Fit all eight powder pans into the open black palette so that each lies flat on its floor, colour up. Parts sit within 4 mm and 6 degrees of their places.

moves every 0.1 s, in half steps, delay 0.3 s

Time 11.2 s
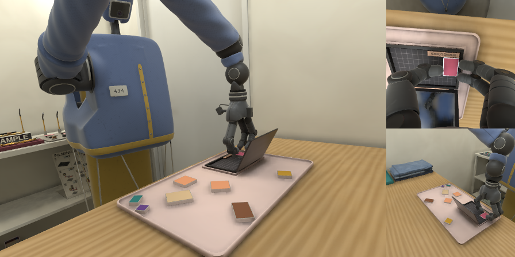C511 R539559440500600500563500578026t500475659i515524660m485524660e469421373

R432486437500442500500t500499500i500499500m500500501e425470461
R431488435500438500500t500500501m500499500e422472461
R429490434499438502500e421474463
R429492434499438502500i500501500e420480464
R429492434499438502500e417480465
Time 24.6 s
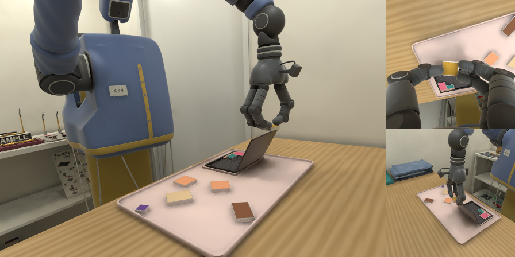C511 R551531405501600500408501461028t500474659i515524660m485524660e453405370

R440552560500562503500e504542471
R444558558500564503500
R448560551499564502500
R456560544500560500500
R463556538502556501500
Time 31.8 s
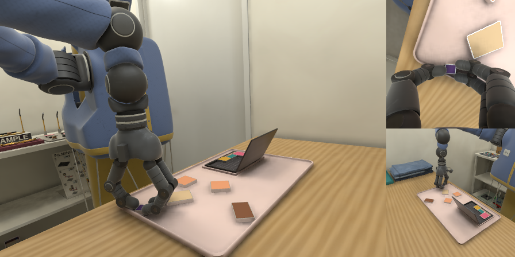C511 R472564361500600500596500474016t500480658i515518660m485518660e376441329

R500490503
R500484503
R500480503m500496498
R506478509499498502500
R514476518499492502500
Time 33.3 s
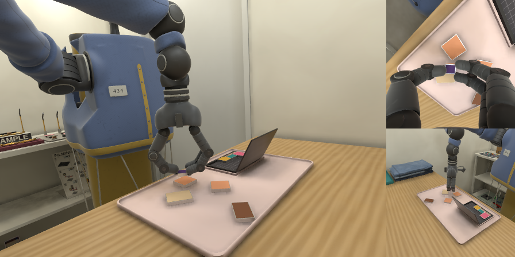C511 R497554388500600499598500518016t500480658i515518660m485518660e412430336

R574498583500464500500e595494539
R573498584500466500500e596498544
R574502585501466498500e594502548
R573504584501466498500e588502549
R567508578501468498500e583506550
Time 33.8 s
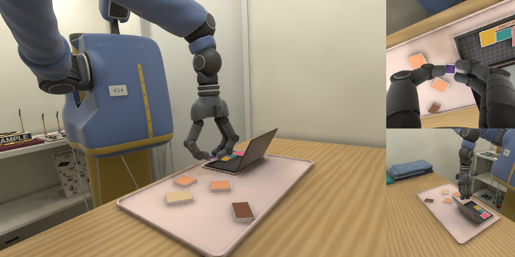C511 R516553408499600499589501546016t500480658i515518660m485518660e434428345

R563510570501470498500e574510548
R551514556501476498500
R537518544501482498500
R521516525501490498500
R508512513
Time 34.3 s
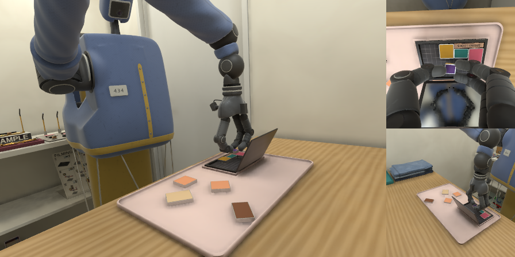C511 R535556430499600500570501572016t500480658i515518660m485518660e462429362

hold
R499500502498500499500
hold
hold
R500504503
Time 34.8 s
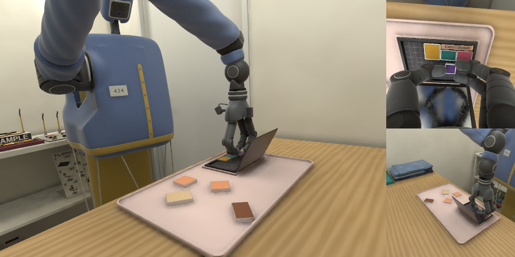C511 R538559433500600500566500575016t500480658i515518660m485518660e466431364

R498508503499500502500
R496510505
R498508506
R501506506
R501502506t500504498i500496498
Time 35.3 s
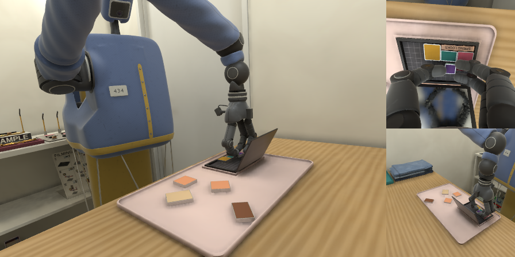C511 R538561433499600499566501575016t500480658i515518660m485518660e467432364

R499502504t500501499i500499499m500499499
Rt500499500i500501500m500501500
Rt500498500i500502500m500503500
Rt500496500i500504500m500504500
Rt500497500
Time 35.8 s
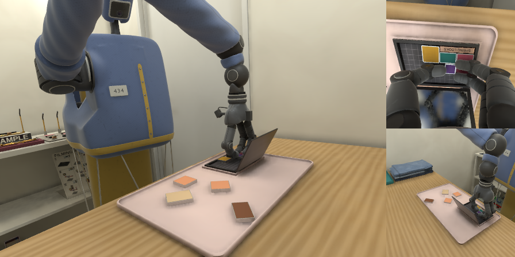C511 R537562434499600499566501575016t500479658i515518660m485518660e468433364

Ri500503500
hold
R500492503
R500484500501500498500t500497500i500504500m500504500
R494480488501496498500t500488501i500512500m500512500
R485480472500490500500t500486505i500515505m500515506e470482483
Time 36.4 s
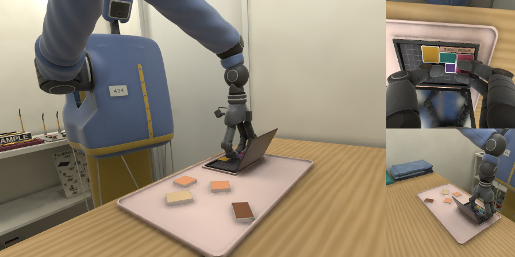C511 R537562434499600499566501575024t500476658i515522660m485522660e468433364

R474478454500482500500e454476475
R467476439500474500500e440476467
R462476423500470500500m500502501e428478460
R457478415500468500500e422478458
R458482408500466500500e420480460
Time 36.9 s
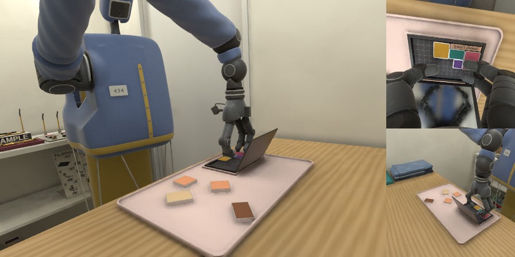C511 R533557426500600500558500581052t500462663i515537665m485537665e457427359

R462486406499466502500e424484465
R467492405499468502500t500499500e429492469
R476496404500472500500e437498472
R484500400500474500500t500499501e446500476
R492504398497476500500e457502481
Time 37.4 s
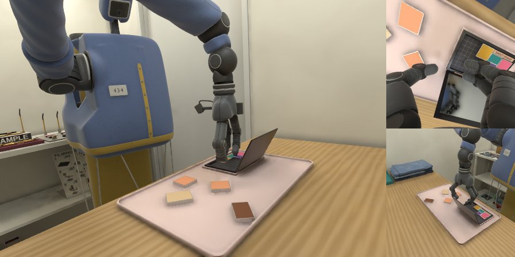C511 R523552402500600500531500595054t500461663i515538665m485538666e436422349

R501508400497480500500e470510483
R506510403497484500500e478510486
R509510405498486499500e485510489
R512510415498490499500e491512491
R511510429498492499500e500514493
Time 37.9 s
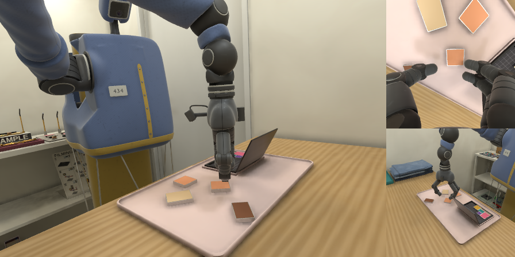C511 R520554374500600501509499600055t500460664i515538665m485538666e425423343

R510508448497494500500
R508506469
R505504486
hold
R500498500
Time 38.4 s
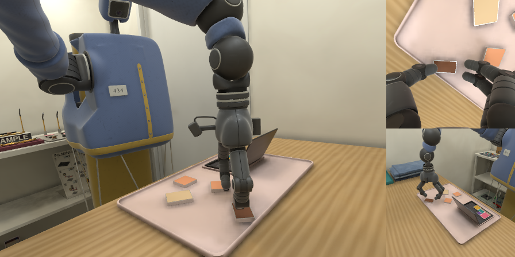C511 R522557354500600500501500600055t500460664i515538665m485538666e424425342

R500496503500500500500
hold
hold
R502508501
R499516502
R499518502
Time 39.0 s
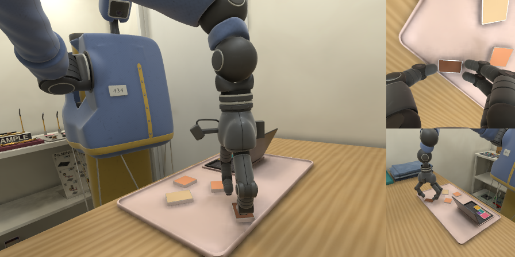C511 R523557353500600500501500600055t500460664i515538665m485538666e424426342

R500516503
R500512503
R500506503
R500500503
Rt500503497i500496495
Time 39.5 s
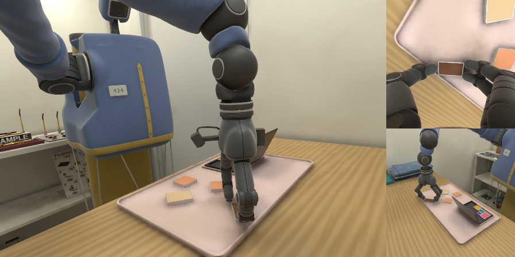C511 R523562353500600500501500600055t500460664i515538665m485538666e425429341

R500498503t500505494i500495495
Ri500495496
Rt500502499i500501500
Rt500500503i500499500m500497499
Rt500502503i500498500m500496499
Rt500503501i500496498m500496498
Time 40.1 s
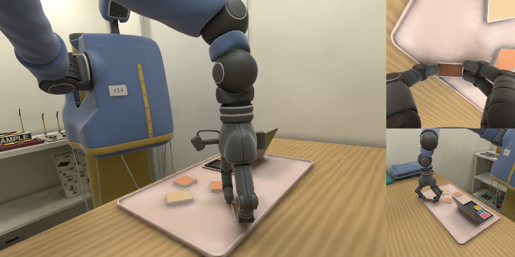C511 R523563353500600500501500600050t500464659i515534661m485538666e425429341

Rt500502499i500497498m500498498
hold
Rt500503499
Rt500503499m500499500
hold
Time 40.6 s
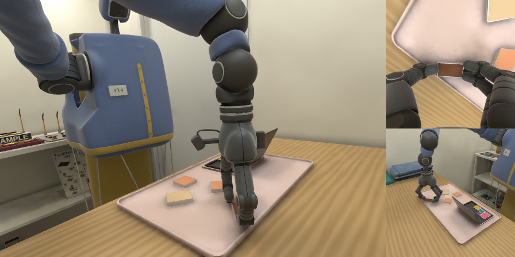C511 R523562353500600500501500600050t500463662i515534661m485536664e425429341

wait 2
R500496503t500505498i500496498m500498499
hold
Rt500506497i500495498m500497499
R500496503
Rt500507497i500493498
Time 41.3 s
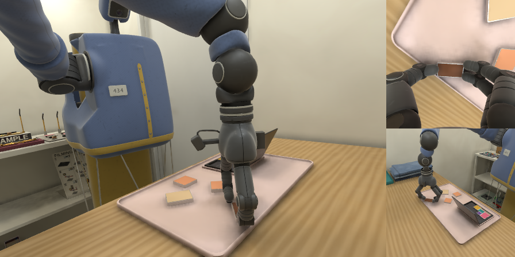C511 R523562353500600500501500600049t500463661i515535660m485536663e425429341

R500496503
hold
R500494503t500508497i500491497m500496499
R499492502
R499490502
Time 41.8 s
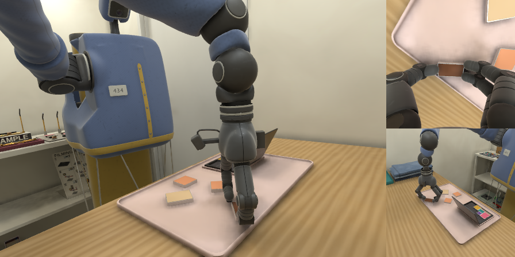C511 R523562353500600500501500600049t500464660i515536661m485535663e425429341

R500488503
R502484504
R499482514
R495480528500504500500e498488506
R491478550500508500500
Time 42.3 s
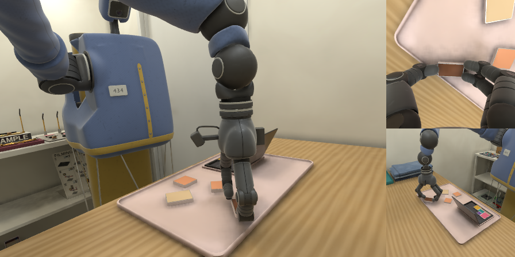C511 R523560353500600500501500600049t500464660i515536661m485535663e424427341

R489476571500510500500
R489474591500514500500m500497500
R490474603500518500500e515488511
R493476613502520501500e524488515
R497480614502522501500e533494516
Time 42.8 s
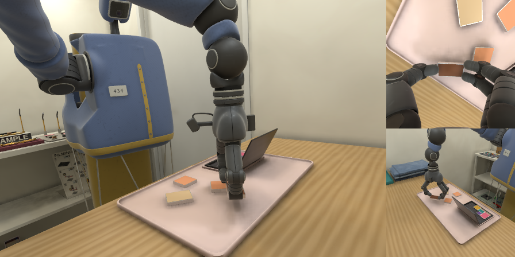C511 R520554367500600500509500600049t500464660i515536661m485535663e424424343

R505486612502526501500e543500519
R515490612502528501500
R528496609502530501500
R540504605502530501500
R552510602502532501500e588520539
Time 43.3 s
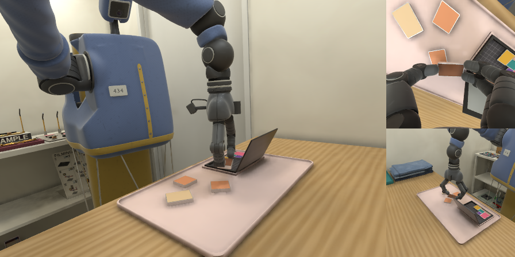C511 R521550397500600500531500595049t500464660i515536661m485535664e434421348

R560514595500532500500e591522545
R564518583500528500500e584528544
R562522572500524500500e578532542
R555518557501518498500
R543516543501514498500
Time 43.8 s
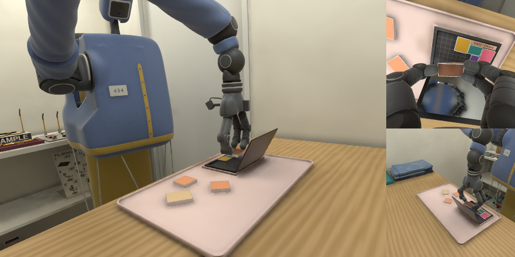C511 R535554423499600500557501582049t500464660i515536661m485535664e458426360

R526512526501508498500
R514506515498504499500
R505502506
hold
R499498502501500498500
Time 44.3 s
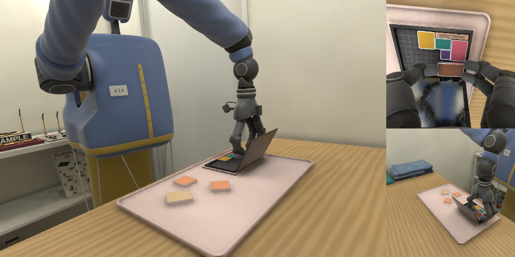C511 R545558433500600500566501575049t500464660i515536661m485535664e470431367

hold
hold
R499500502496502495500
R499504502494502491500
R499504502496500492500
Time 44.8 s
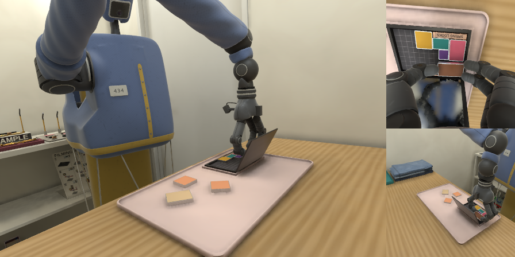C511 R545558433500600500566500575049t500464660i515536661m485535664e469431367

R499504502498500496500
R499506502
R499508502498500499500
R500508503
R501506506t500507497i500493497
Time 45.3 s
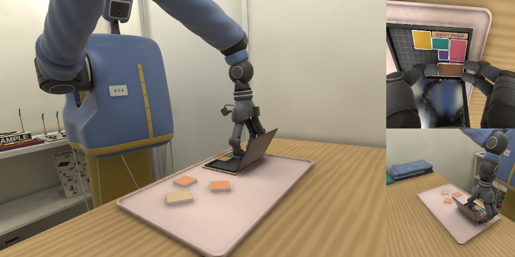C511 R545560433505600497566499575049t500464660i515536661m485535664e469432366

Rt500502499i500497499m500499500
Rt500499500i500501501m500501501
Rt500498503i500502503m500502503
hold
Rt500499502i500502503m500501500
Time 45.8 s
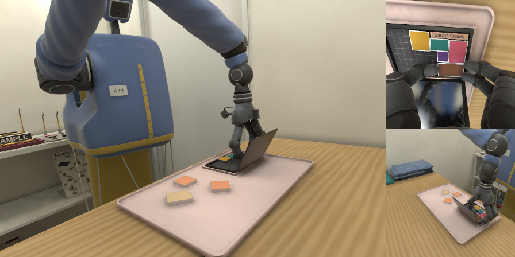C511 R545562433506600497566499575049t500464660i515536661m485535664e470433366

Rm500500499
hold
hold
R502494501503500507500t500499500i500501501
R501486498506500512500t500501498i500497496m500499495
R496476492506496509500i500498499m500501500e490486497
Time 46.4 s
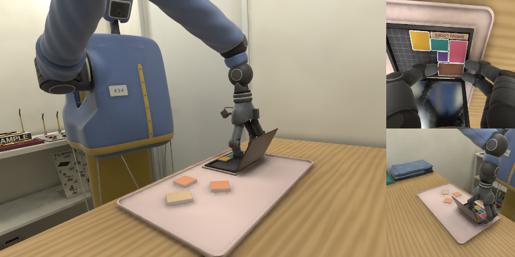C511 R545561433506600497566499575052t500462663i515538664m485536665e469433366

R483472483502490504500t500503498i500496499m500499500
R467474467500484500500t500501498i500499500m500500499
R453478452500476500500t500502501i500497499m500497498
R442482436500470500500t500504501i500495498m500495498
R435486429500466500500t500500499i500501500m500501500e421476456
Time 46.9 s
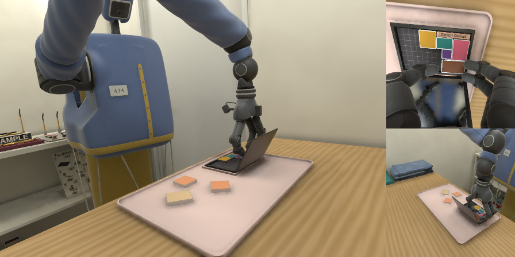C511 R543557430500600500563500578049t500464661i515535663m485536663e464429364

R435490426500466500500t500501499i500500499m500500499e419476459
R433490425499466502500t500497498i500502499m500502499
R432494427499466502500
R433496425500466500500i500501499
R433498425500466500500e413490467
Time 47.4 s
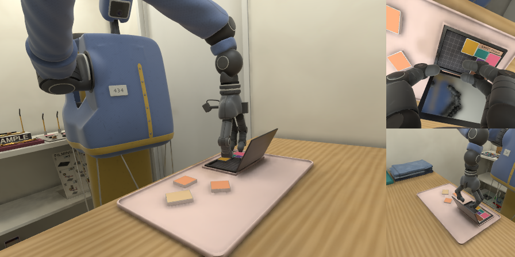C511 R526553411501600500537499593045t500466660i515534661m485534661e443423352

R433500425499466502500e414486473
R434500428499468502500
R434502428499468502500
R437506430497470500500
R445510436498472499500e430504481
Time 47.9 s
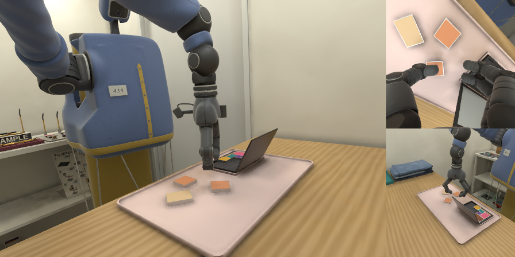C511 R508553391500600501506499600048t500464659i515534660m485534660e419420343

R456514451500478500500
R466516465499484502500
R481516482499490502500
R493512493
hold
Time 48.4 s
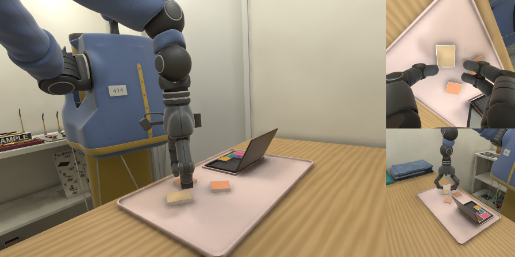C511 R493556374501600501481499598048t500464659i515534660m485534660e401422338

R500500503
hold
hold
R500508503
R502518501
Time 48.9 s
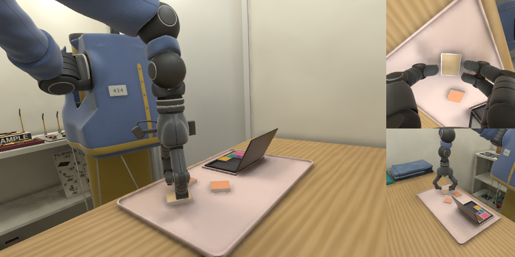C511 R491559371500600500478500598048t500464659i515534660m485534660e401423337

R502522501
R500518503t500504500i500496500m500496500
R500510503t500505500i500495500m500495500
R500504503i500495500
Rt500506500i500495500m500495500
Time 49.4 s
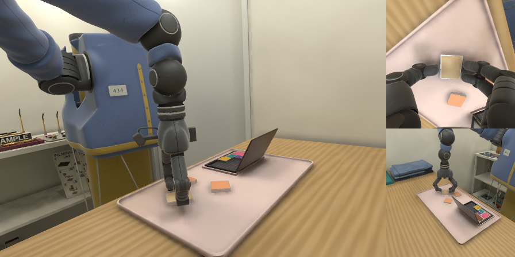C511 R491563371500600500478500598047t500464659i515534660m485534660e402426336

Rt500502499i500499499m500499499
Rt500503498i500498499m500498499
Rt500503498
Rt500504499m500497500
R500496503
R500494503
R500488503e499490504
R502482504t500504498i500497499m500496498e498486506
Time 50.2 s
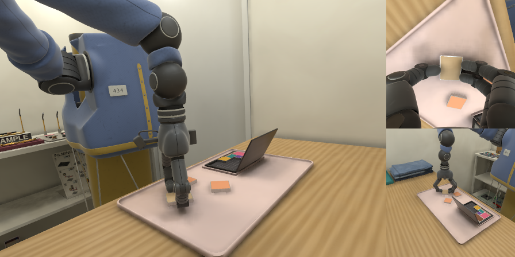C511 R491564371500600500478500598039t500468659i515530660m485530660e402427336

R507478510498504499500
R513478519500510500500t500505498i500496499
R524478535499518502500
R534478549499524502500t500506497i500495498m500495498
R544480566500532500500
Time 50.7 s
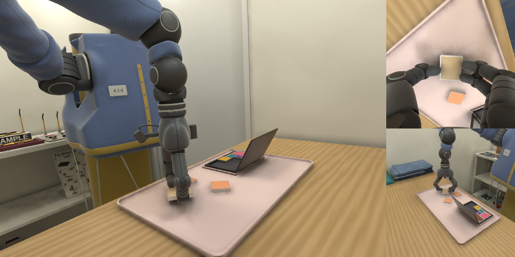C511 R493560373500600500482500598039t500469659i515530660m485530660e403424337

R551482576500536500500e566498518
R555486581500538500500e577498523
R556490582500538500500e579504524
R558496584500538500500e580510526
R559500582500538500500e583514528
